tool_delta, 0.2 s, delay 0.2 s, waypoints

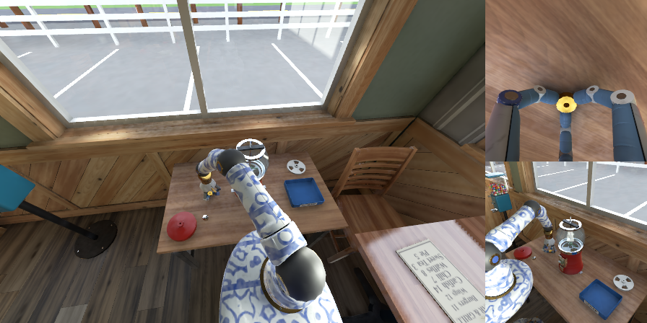R -199 882 508, -1 100 0, -97 -1 -25, 25, tips 0 -21 131, 18 10 131, -19 10 132. Base. Head -7 49. Camera 883, 0 75 66, 100 0 0

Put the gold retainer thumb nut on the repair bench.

R500501500500499499504t500498500i502501500m498501500 B500500500
